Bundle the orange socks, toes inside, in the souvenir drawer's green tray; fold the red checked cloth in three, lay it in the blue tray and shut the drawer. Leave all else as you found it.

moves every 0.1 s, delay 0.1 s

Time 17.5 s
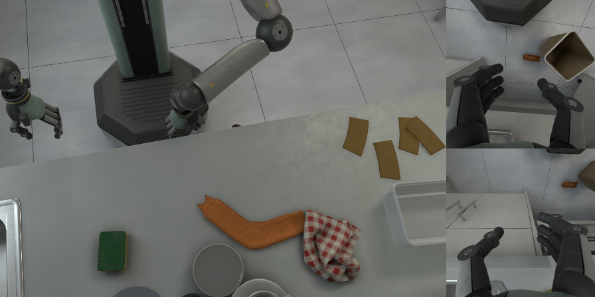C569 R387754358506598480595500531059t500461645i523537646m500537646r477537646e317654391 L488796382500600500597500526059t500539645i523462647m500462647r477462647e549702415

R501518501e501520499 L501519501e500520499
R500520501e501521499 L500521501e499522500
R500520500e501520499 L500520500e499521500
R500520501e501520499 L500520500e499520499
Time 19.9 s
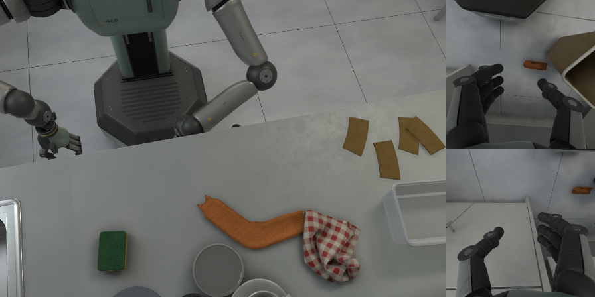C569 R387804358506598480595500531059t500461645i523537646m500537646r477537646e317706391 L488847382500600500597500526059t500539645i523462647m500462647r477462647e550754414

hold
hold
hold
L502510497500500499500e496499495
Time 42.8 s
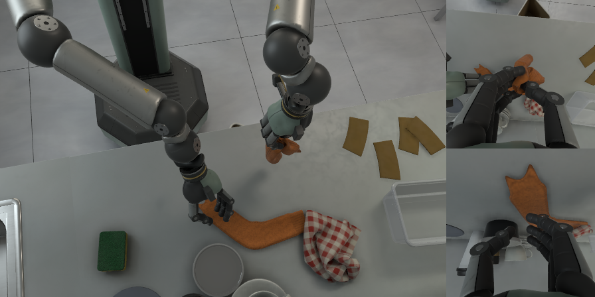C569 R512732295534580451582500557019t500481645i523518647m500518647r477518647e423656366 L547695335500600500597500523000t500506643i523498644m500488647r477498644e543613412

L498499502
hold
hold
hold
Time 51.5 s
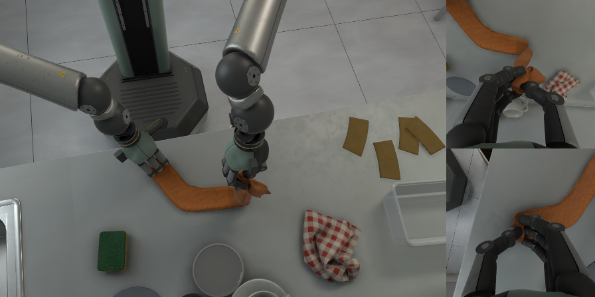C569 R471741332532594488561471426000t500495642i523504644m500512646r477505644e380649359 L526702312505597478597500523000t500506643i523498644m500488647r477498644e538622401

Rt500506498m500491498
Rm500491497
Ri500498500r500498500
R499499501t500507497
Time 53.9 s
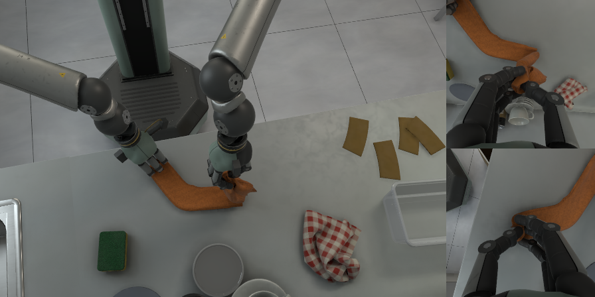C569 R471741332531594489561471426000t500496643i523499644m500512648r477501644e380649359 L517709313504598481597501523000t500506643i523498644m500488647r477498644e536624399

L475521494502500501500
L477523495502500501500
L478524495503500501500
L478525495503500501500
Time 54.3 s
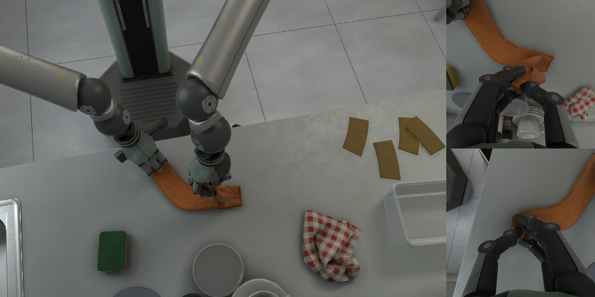C569 R471741332531594489561471426000t500496643i523499644m500512648r477501644e380649359 L505720311503599486597501523000t500506643i523498644m500488647r477498644e525632391

L481524496503501501500
L484522497503501501500
L486521497502501500500
L488521497502501500500
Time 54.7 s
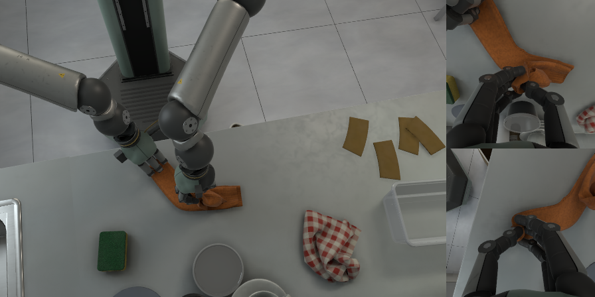C569 R471741332531594489561471426000t500496643i523499644m500512648r477501644e380649359 L498730309502600490598500522000t500506643i523498644m500488647r477498644e517640387

L488520497502502501500
L488520497503502501500i500501500
L490516498t500494497i500499500m500510496r500499500
L492510500501501500500t500499500i500496501m500506498r500496501
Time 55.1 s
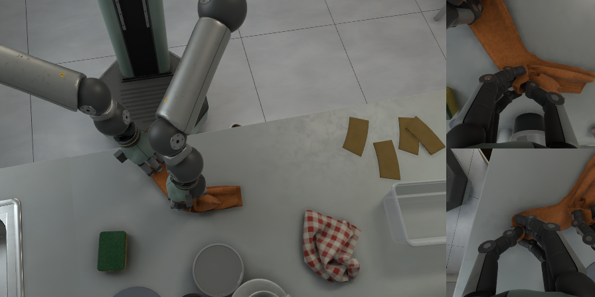C569 R471742332531594489561471426000t500496643i523499644m500512648r477501644e380649359 L493739307501600495598500520000t500506643i523498644m500488647r477498644e508648384

L496505501t500508502i500489502m500500499r500490502
L497502501500500500500t500506502i500493502m500502499r500494502
Lt500509502i500493502m500498499r500493502
L498499502i500497501m500499500r500497501
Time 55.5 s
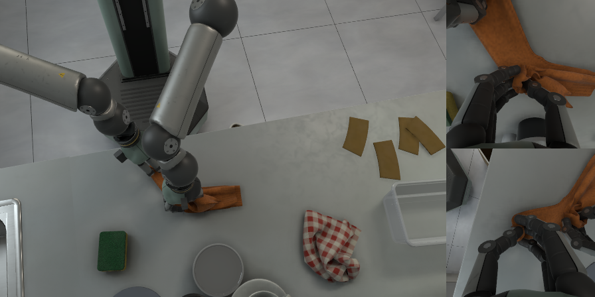C569 R471741332531594489561471426000t500496643i523499644m500512648r477501644e380649359 L491740307501600495598500519004t500511644i523490646m500489647r477491646e506650383

L498499502t500508501i500495500m500496500r500495500
L497499502t500503500i500498500m500499500r500499500
L493495501t500504500i500496500m500496500r500496500
L488489500t500501500i500498500m500498500r500498500
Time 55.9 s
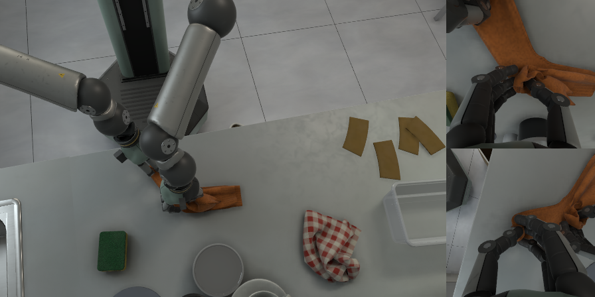C569 R471742332531594489561471426000t500496643i523499644m500512648r477501644e380649359 L489740306501600495598500519013t500517645i523486646m500486647r477486646e504650383

L491480500t500503500i500495500m500495500r500495500
L498471502t500501500i500498500m500498500r500498500
L516468506499500500500t500504500i500496500m500496500r500496500
L535471510t500501500i500499500m500499500r500499500
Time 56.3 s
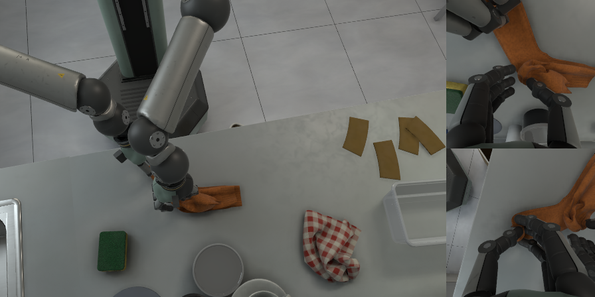C569 R471742332531594489561471426000t500496643i523499644m500512648r477501644e380649359 L487731306501600495598500519019t500519645i523483647m500483647r477483646e502646384

L548477512498500500500t500504500i500496500m500496500r500496500
L552483513498500500500t500501500i500499500m500499500r500499500
L554490515499501501500t500504500i500496500m500496500r500496500
Rm500487495 L554496516499502503500t500501500i500499500m500499500r500499500
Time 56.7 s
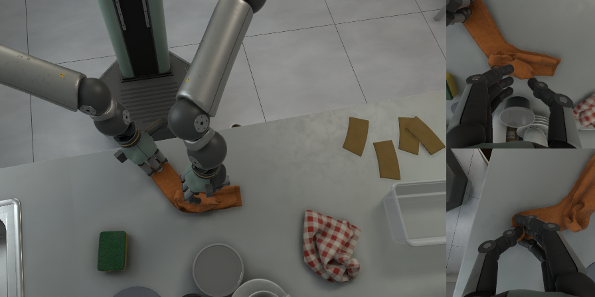C569 R471741332531594489561471426000t500496643i523499644m500512648r477501644e380649359 L511722310500600492598501519025t500522645i523480647m500480647r477480647e524636390

L555502516499502504500t500504500i500496500m500496500r500496500
L555505516500503504500t500501500i500499500m500499500r500499500
L553506516500503503500t500504500i500496500m500496500r500496500
L550505515500502503500t500501500i500499500m500499500r500499500
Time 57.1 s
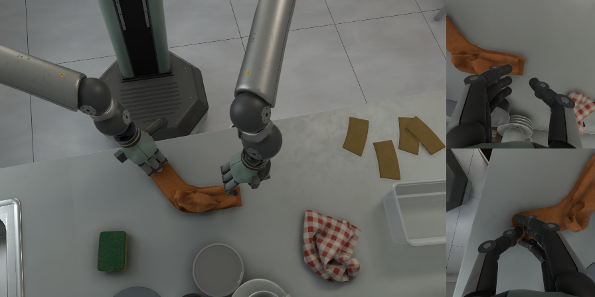C569 R471741332531594489561471426000t500496643i523499644m500512648r477501644e380649359 L534724316494599492599507514030t500525645i523477647m500477647r477477647e541636397

L542504513500502503500t500504500i500496500m500496500r500496500
L531503510500502502500t500506500i500494500m500494500r500494500
L516502506500501501500t500509500i500492500m500492500r500492500
L505500503t500507500
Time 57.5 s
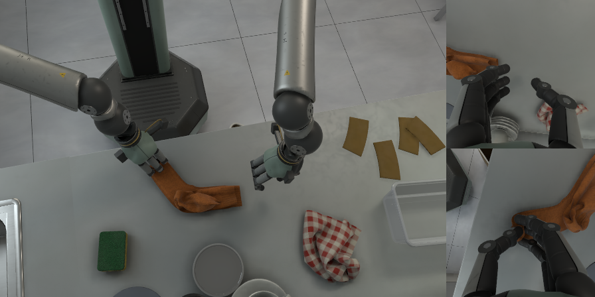C569 R471741332531594489561471426000t500496643i523499644m500512648r477501644e380649359 L549725319490599492599511512042t500530645i523471647m500471647r477471647e548638400

Lr500496500
hold
hold
R501494499499498500500
R503487497498496501500
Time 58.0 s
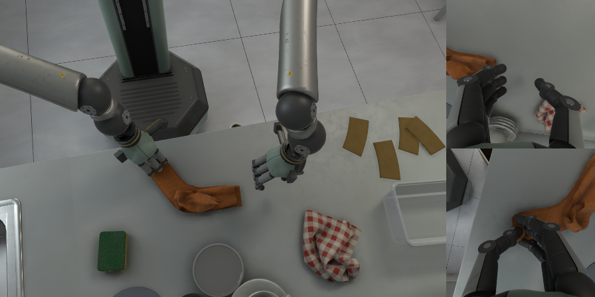C569 R471741332531594489561471426000t500496643i523499644m500512648r477501644e380649359 L549726319490599492599510512049t500534645i523467647m500467647r477467647e548638400

R506479493497493503500
R509474490496490504500
R513473487495488504500
R515476485494486505500e529481507
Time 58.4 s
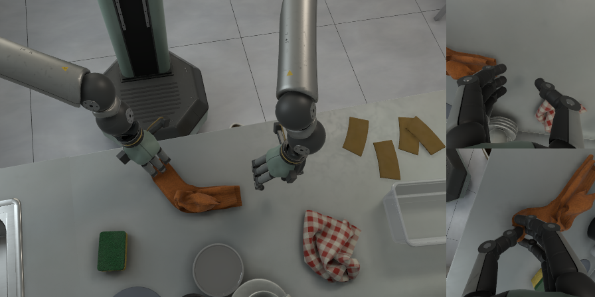C569 R473734329529595488569470434000t500496643i523499644m500512648r477501644e384644359 L549725319491599492599510512049t500535645i523467647m500467647r477467647e548638400

R516481483493485506500e534484508
R519483482493483506500e537487509
R520489482493483506500e539492510
R520494482492483506500
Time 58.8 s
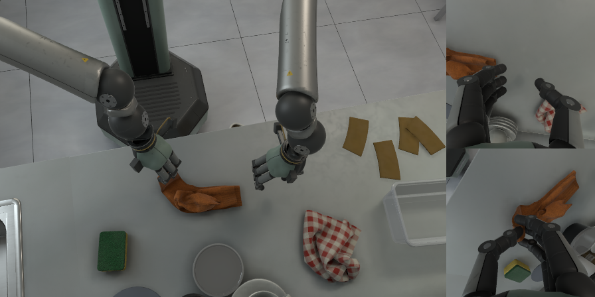C569 R482725320523596485586473457000t500496643i523499644m500512648r477500644e401636363 L549725319491599492599510512049t500535645i523467647m500467647r477467647e548639400

R520502484492484506500
R519507486493484506500
R517513489494487505500
R514516491496492503500r500499500
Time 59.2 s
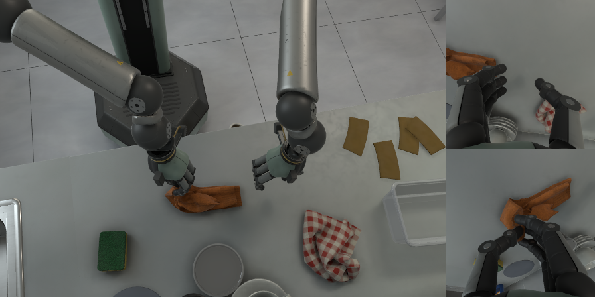C569 R489726313519596481595478479000t500496643i523499644m500512648r477500644e414637366 L549726319491599492599510512049t500535645i523467647m500467647r477467647e548639400

R510515494497495502500t500506497i500502501m500489496r500501501
R507511497498496501500t500501500i500505502m500492497r500504502
R505507499t500492502i500511503m500498499r500510503
R502502500t500495502i500507502m500495498r500506502
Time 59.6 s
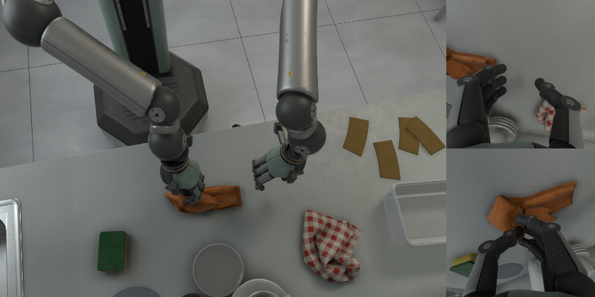C569 R495732309517596479598481490000t500496643i523501644m500512648r477501644e423642368 L549726319490599492599510512049t500535645i523467647m500467647r477467647e548639400

R500500501t500491502i500507501m500499498r500507501
R500499501t500496501i500502500m500499499r500502500
R501499501t500495500i500505500m500503500r500505500
R501499501t500499500i500502500m500501500r500502500
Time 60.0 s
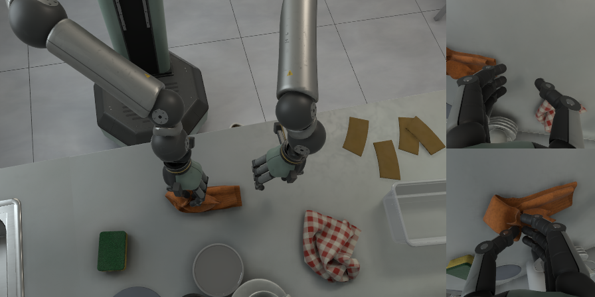C569 R496733309517596479598481490004t500488645i523509646m500510646r477509646e424644369 L549725319490599492599510512049t500535645i523467647m500467647r477467647e548639400

R505497500t500497500i500504500m500504500r500505500
R510494500t500499500i500501500m500502500r500501500
R514487500t500496500i500504500m500505500r500504500
R513481500t500499500i500501500m500501500r500501500
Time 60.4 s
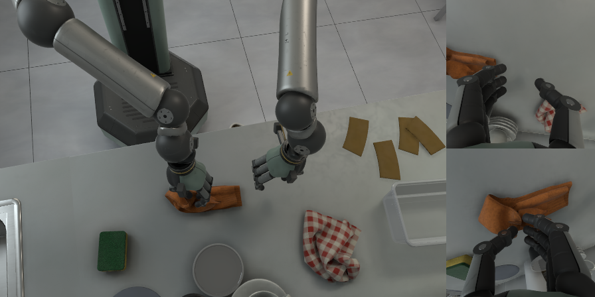C569 R499732308517596479598481490010t500486645i523513646m500513646r477513646e428645371 L549726319491599492599510512049t500535645i523467647m500467647r477467647e548639400

R499477506498500501500t500496500i500504500m500504500r500504500
R481476514497499502500t500499500i500501500m500501500r500501500
R465481522495498502500t500496500i500504500m500504500r500504500
R457489529493497503500t500499500i500501500m500501500r500501500
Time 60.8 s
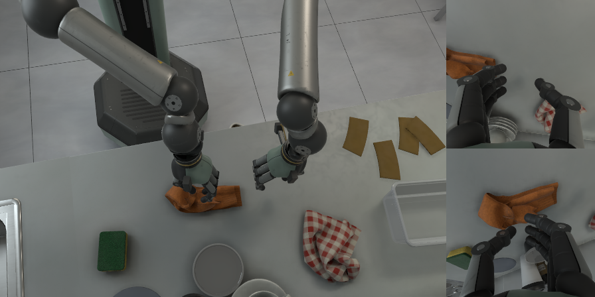C569 R500723311515596476598482491016t500483645i523516646m500516646r477516646e427639372 L549726319490599492599511512049t500535645i523467647m500467647r477467647e548639400

R454494533492496504500t500496500i500504500m500504500r500504500
R455497535492496505500t500499500i500501500m500501500r500501500
R455500536493497506500t500496500i500504500m500504500r500504500
R455504535493497506500t500499500i500501500m500501500r500501500
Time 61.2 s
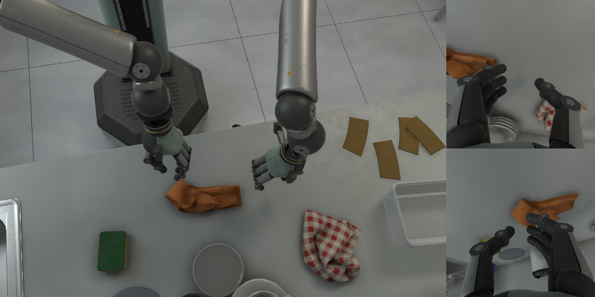C569 R479720326511593465599488499021t500480645i523518646m500519646r477519646e402626367 L549725319490599492599510512049t500535645i523467647m500467647r477467647e548639400

R456508534494497503500t500496500i500504500m500504500r500504500
R456512535495498500500t500499500i500501500m500501500r500501500
R457517535496499498500t500496500i500504500m500504500r500504500e472499497
R459521535496499497500t500499500i500501500m500501500r500501500
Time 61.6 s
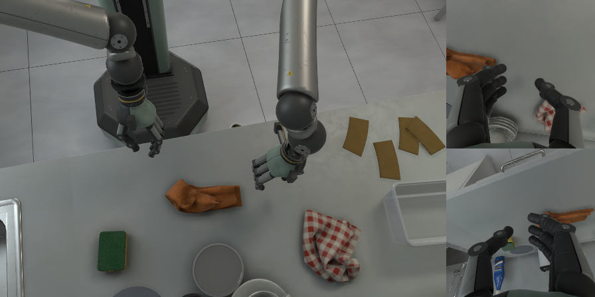C569 R463723339509590457600491503027t500478645i523521646m500521646r477522646e391624367 L549726319490599492599511512049t500535645i523467647m500467647r477467647e548639400

R461522534497499498500t500496500i500504500m500503500r500503500
R463523532497499498500
R470519527497500498500i500502500m500502500
R477514520498500498500r500501500
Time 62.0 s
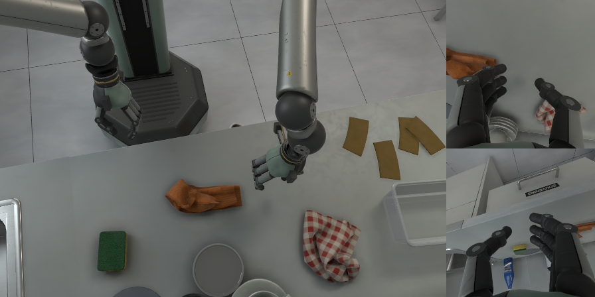C569 R447732354513587452599488505032t500475645i523525647m500524646r477524646e383626366 L549725319490599492599510512049t500535645i523467647m500467647r477467647e548639400

R488507512
R495503505
hold
hold
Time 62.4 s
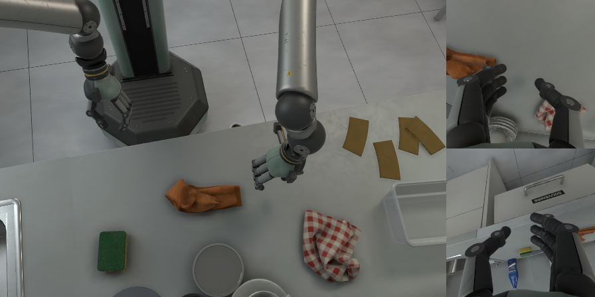C569 R441736360515586451599486505034t500473645i523525647m500525647r477525646e382628365 L549725319491599492599510512049t500535645i523467647m500467647r477467647e548639400

hold
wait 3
R500500501
hold
hold
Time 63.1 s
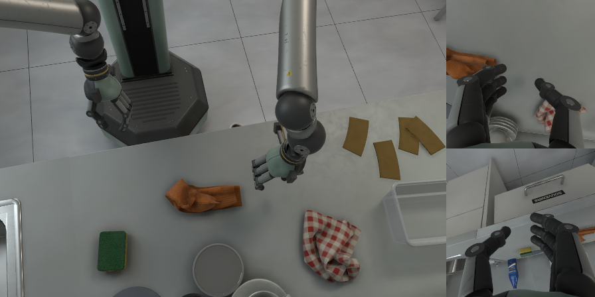C569 R441736359515586451599486505034t500473645i523525647m500525647r477525646e382628365 L549726319491599492599510512049t500535645i523467647m500467647r477467647e548639400

hold
R499498501e500497501 L499497501
R499492501e500491501 L499492501e497497497
R500484501e499485500 L499483502e498489497
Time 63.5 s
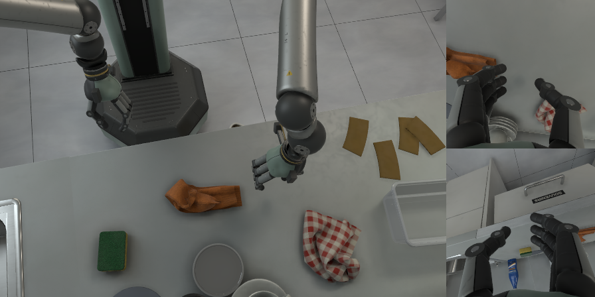C569 R441735359514586451599486505034t500473645i523525647m500525647r477525646e382626365 L549724319491599492599510512049t500535645i523467647m500467647r477467647e547638400

R500477501e498480500 L499476502e497482497
R499474501e497478500 L499474502e496480497
R499474501e497478500 L499475501e496480496
R499478501e499481499 L499479501e496481496
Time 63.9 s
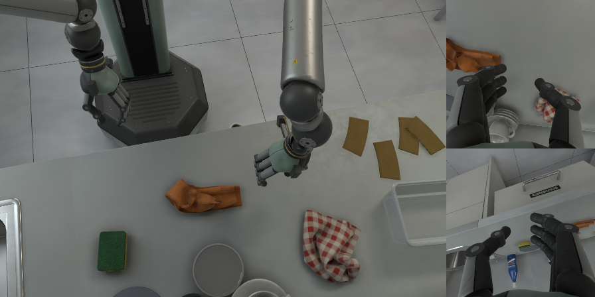C569 R441725359515586451599486505034t500473645i523525647m500525647r477525646e382616365 L549714319491599492599510512049t500535645i523467647m500467647r477467647e548628400

R499486501e502486497 L499486501e497485496
Re501495498
R500499501
L499500502
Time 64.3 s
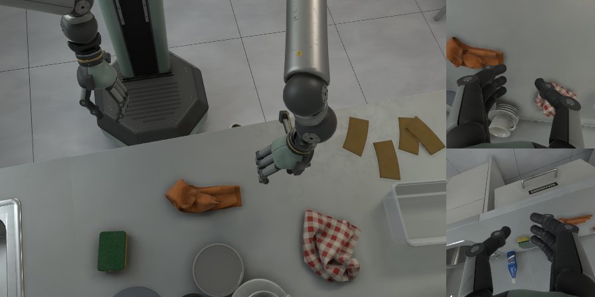C569 R441722359515586451599486505034t500473645i523525647m500525647r477525646e382612365 L549711319491599492599510512049t500535645i523467647m500467647r477467647e548624400

hold
hold
R499505504502501496500 L496500501500506499500
R500512508505502492500 L494502501499514497500i500499500m500499500
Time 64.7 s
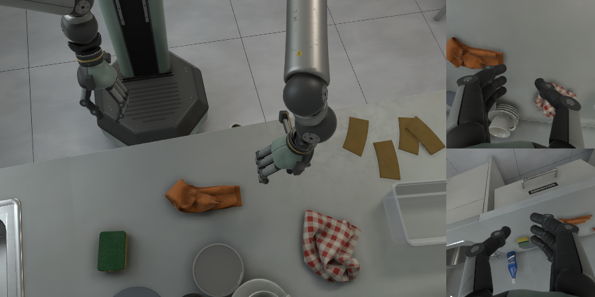C569 R441722360516586452599484504034t500473645i523525647m500525647r477525646e381613365 L549711319491599492599510509049t500535645i523467647m500467647r477467647e547624399

R499521511509503487500 L490505500499523495500e493504494
R499527514511504483500 L487506499499530494500e491506492
R501532515510507480500 L485507499499533494500e491505492
R503535514509509478500e438568505 L486507500499534494500t500501500r500499500e492503493
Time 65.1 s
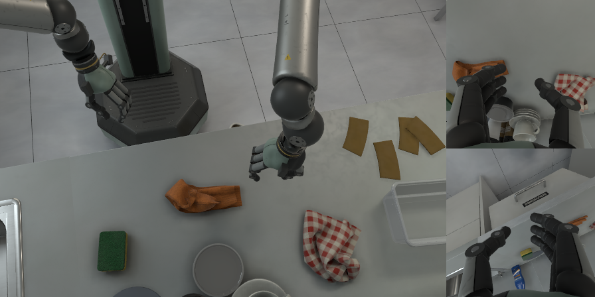C569 R442732365531587461594465496034t500473645i523525647m500525647r477525646e367624363 L545713319495600493597503474050t500535645i523467647m500467647r477467647e546625398

R505538511507512479500e442574513 L488507500498534494500e494504494
R507540507505515481500e456572518 L488508499498534494500e494505495
R510542503504518482500e475567517 L488508498499535494500e493505494
R512543499503519483500e492562515 L489508498500535495500e492506494
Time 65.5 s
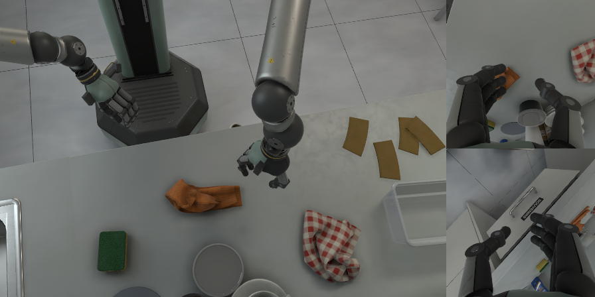C569 R447751369549577459574439471034t500473645i523525647m500525647r477525646e345660369 L539717318501600492566493425051t500535645i523467647m500467647r477466647e543626397

R513543496501520485500 L490508497500535496500e492508493
R515542493499521486500e516568517 L490508497500535497500e491508492
R517539491497521487500e521573525 L491508496501535498500e489508492
R516537490495521488500e528571530 L491507496501535498500e488509491
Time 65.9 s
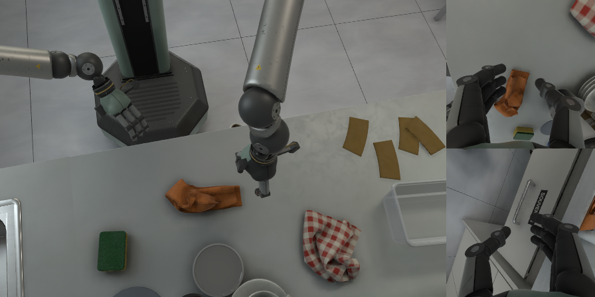C569 R452767365549569446552428454035t500473645i523525647m500525647r477525646e348680373 L535721316502600492526492404051t500535645i523467647m500467647r477466647e542628395

R516534488494520490500e536562530 L491507496501535497500e488510491
R516529485494518492500 L492508497501535497500e488508492
R516522483496511495500 L492508497501535499500e490510493
R515516482 L492508496500535500500e491512493
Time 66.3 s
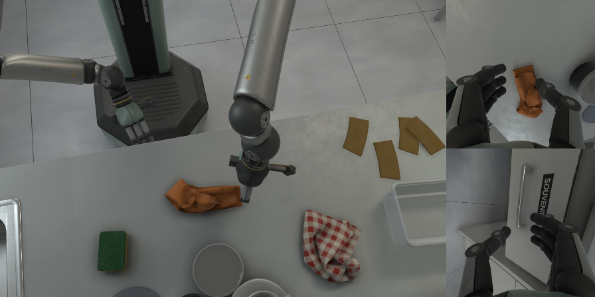C569 R459781358539558428528418449035t500473645i523525647m500525647r477525646e364707385 L531725314501600493467494406051t500535645i523467647m500467647r477466647e536632391

R511511485499501500500 L492507496500535501500e492512494
R507507489 L493507497500535501500e491510494
R503503495 L494507497499535502500e490510494
L494507497499535502500e487512493
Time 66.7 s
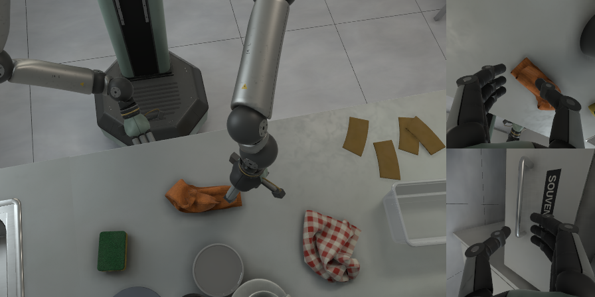C569 R462785352538557428527418450035t500473645i523525647m500525647r477525646e367708385 L528728312497600494429493430051t500535645i523467647m500467647r477466647e534635390

L494508498500534502500e484514491
L494507498500533502500e481513491
L495505498500526502500
L497503499499519501500
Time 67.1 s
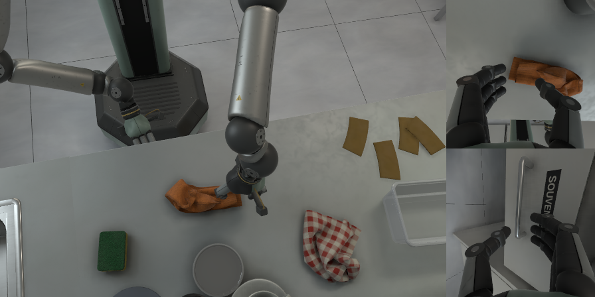C569 R462785352539557428527418450035t500473645i523525647m500525647r477525646e367708385 L525732310491600498404490476051t500535645i523467647m500467647r477466647e527639387

L498500501499510501500
L499499502
L500499502500500500500
hold
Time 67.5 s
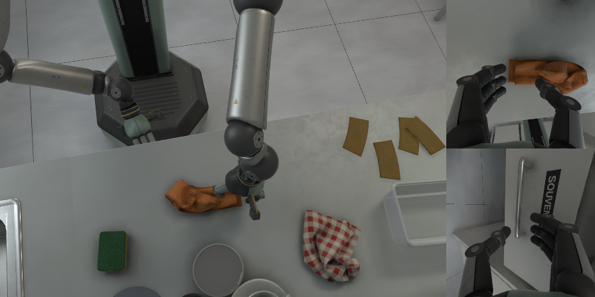C569 R462785352539557428527418450035t500473645i523525647m500525647r477525646e367708385 L525732310490599498402489485051t500535645i523467647m500467647r477466647e527640387

L499501502
L499508502
L499516503
L500518502
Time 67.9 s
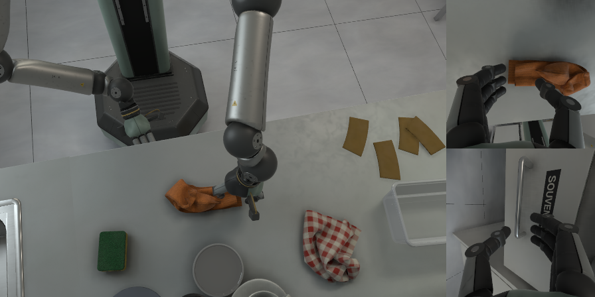C569 R462785352539557428527418450035t500473645i523525647m500525647r477525646e367708385 L525735310490599498402490484051t500535645i523467647m500467647r477466647e527641386

L500516502
L499512502
L499508502t500498500i500502500m500502500r500502500
L499503502i500501500m500501500r500501500
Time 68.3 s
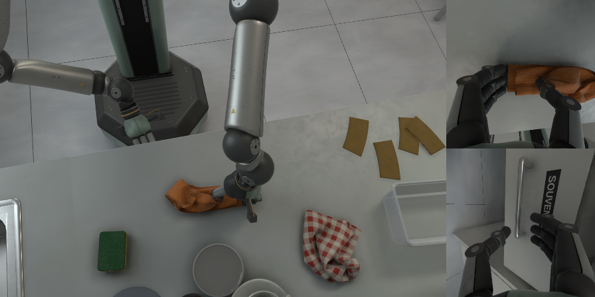C569 R462785352539557428527418450035t500473645i523525647m500525647r477525646e367708385 L525742310490599498402490484050t500535645i523467647m500467647r477467647e526646386

L498500502t500494499i500503500m500503500r500503500
L496500501t500489498i500506499m500506499r500506499
L496500501t500489498i500506499m500506499r500506499
L496500501t500488497i500507499m500508499r500507499
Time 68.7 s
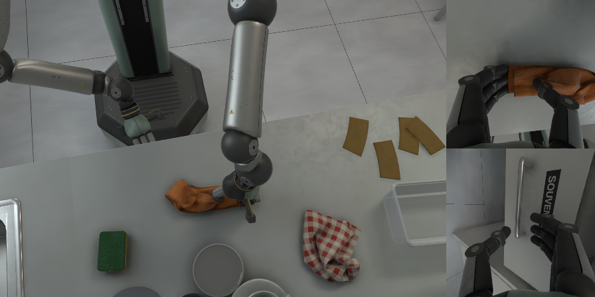C569 R462785352539557428527418450035t500473645i523525647m500525647r477525646e367708385 L524742310490599498402490484037t500526644i523472646m500472646r477472646e525646386

L497499502t500492498i500506499r500506499
L497499502t500492498i500507499m500507499r500507499
L497498501t500495500i500505500r500505500
L496499501t500503503i500499501m500500501r500499501
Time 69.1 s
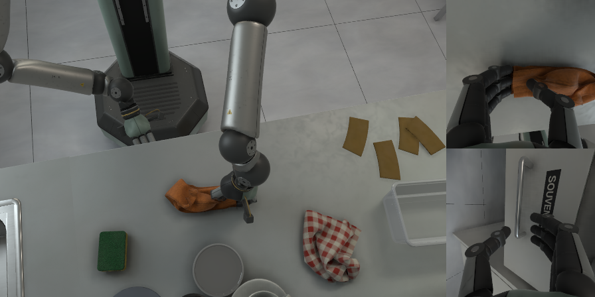C569 R462785352539557428527418450035t500473645i523525647m500525647r477525646e367708385 L523742310490599498402490484022t500518642i523478645m500478645r477478645e525646386

L497499502t500503503i500501501m500502501r500501501
L497499502t500501502i500503501m500502501r500503501
L497499501t500498501m500504501
L497499501t500496500i500504500m500504500r500504500
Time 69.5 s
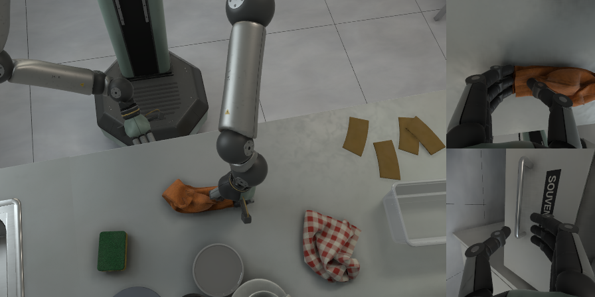C569 R462785352539557428527418450035t500473645i523525647m500525647r477525646e367708385 L521742310490599498402490484022t500520645i523480646m500480646r477480646e524646385

L497499502t500496500i500505500m500505500r500505500
L498499502t500496500i500505500m500505500
Lt500496500i500505500m500505500r500504500
Lt500496500i500505500m500505500r500505500
